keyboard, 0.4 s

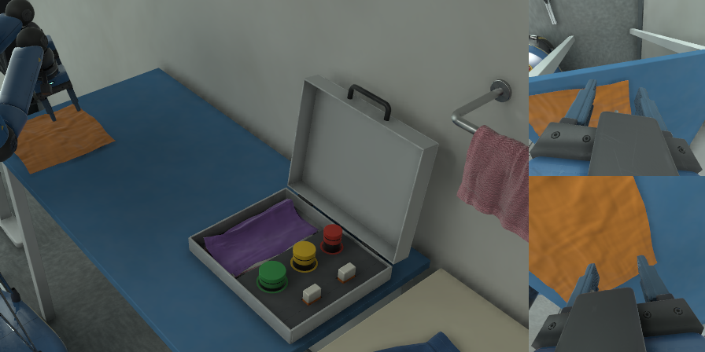R -543 1106 1725, 20 98 8, 90 -22 39, 60. L -618 1107 1899, 20 98 9, 90 -22 39, 60. Base. Camera 1198, 0 61 79, 100 0 0

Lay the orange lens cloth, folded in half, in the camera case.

R> d10 f22 s37 k3 q7 j6 L> a12 f22 s48 k3 q7 j6
